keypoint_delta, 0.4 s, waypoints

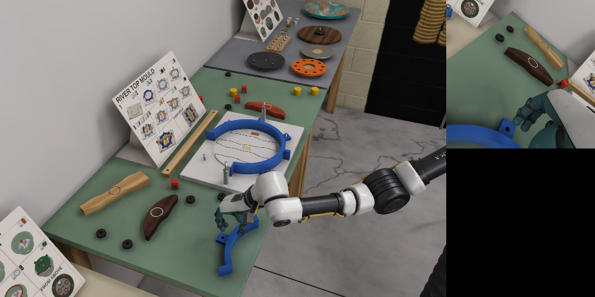R 19 900 778, 0 100 0, -89 0 45, 34, tips 15 23 125, 24 71 126, 7 71 125, -10 40 66, -21 39 59. Base. Camera 970, 0 61 79, 100 1 0

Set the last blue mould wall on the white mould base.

R501533501500500500500500500t500500500i500500500m500500500r500500500l500500500 B500500500
